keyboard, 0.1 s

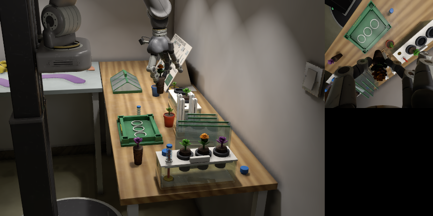R 1 466 1503, 4 100 4, 60 -6 80, 33, tips 0 -30 176, 30 111 168, 0 27 178, -30 109 170. Base. Camera 734, 1 38 93, 100 -2 0

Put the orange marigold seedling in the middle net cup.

> d9 r1 w22 x15
